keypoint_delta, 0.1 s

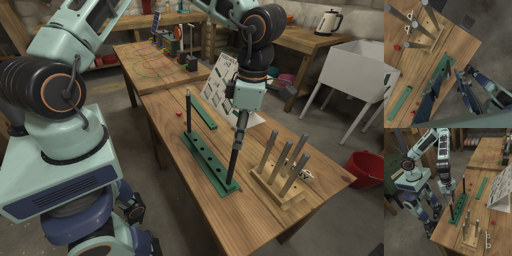R 130 351 368, 1 100 0, -29 0 -96, 40. Base. Camera 621, -1 65 76, 100 1 0

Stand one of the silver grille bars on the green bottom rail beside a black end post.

R504467501493500507502500494 B500500500
